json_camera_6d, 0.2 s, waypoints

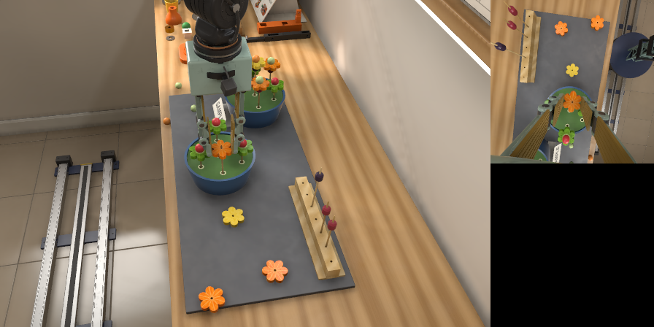R -54 -47 989, -1 71 71, -99 11 -13, 45. Camera 1648, 1 -70 -71
{"arm": {"position": [-0.054, -0.047, 0.989], "rotation": [0.167, 0.700, -0.694, -0.986, 0.111, -0.126], "gripper": 0.045}}

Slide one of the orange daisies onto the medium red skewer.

{"arm": {"position": [-0.054, -0.047, 0.989], "rotation": [0.167, 0.700, -0.694, -0.986, 0.111, -0.126], "gripper": 0.062}}
